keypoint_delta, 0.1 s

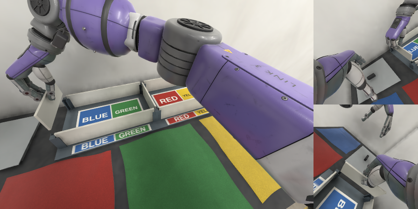R -314 210 272, -6 100 2, -90 -5 -43, 1, tips 15 39 125, 22 55 125, 4 54 125, -12 53 121. L -454 109 110, 0 100 0, 34 0 -94, 96, tips 15 12 123, 21 -106 124, 4 -106 125, -12 -107 122. Base. Head -20 41. Camera 337, 0 66 75, 100 0 0

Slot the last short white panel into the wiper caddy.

R500507496496499502505500506t499521492i498487494m500495497r500498499 L500500500
